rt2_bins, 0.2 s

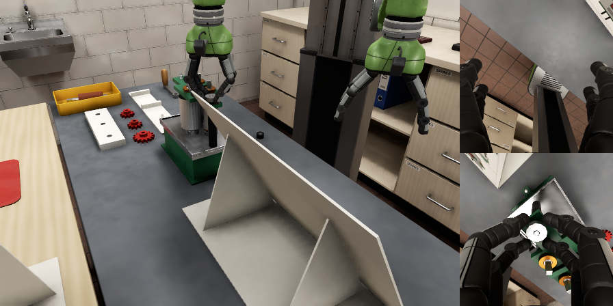R 579 12 1061, 0 0 -100, 53 -85 0, 14, tips 18 -15 147, 18 15 146, -18 15 147, -18 -15 147. L 455 337 1059, 0 0 -100, 32 -95 0, 126, tips 18 74 147, 18 -74 147, -18 -74 147, -18 74 147. Base. Camera 1094 508 1345, -65 -56 -52, -65 76 -1

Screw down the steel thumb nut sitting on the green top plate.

0 128 128 128 128 128 129 228 128 129 128 128 127 128 128 127 128 128 129 128 128 128 128 128 128 128 0 128 128 128 128 128 128 128 128 128 128 128 128 128 128 128
